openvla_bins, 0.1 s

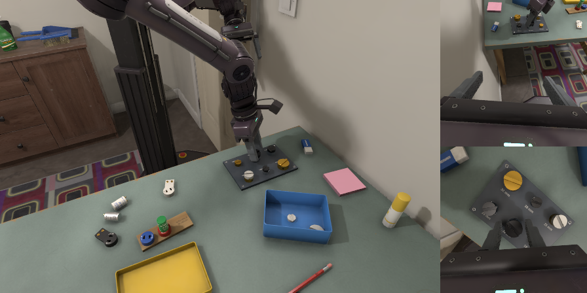R 104 14 772, 29 79 54, -36 61 -71, 41. L 81 -316 959, 22 96 -14, -97 21 -12, 110. Camera 548, -5 -77 -64

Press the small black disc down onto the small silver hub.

128 124 125 128 128 128 95 128 128 128 128 128 128 255
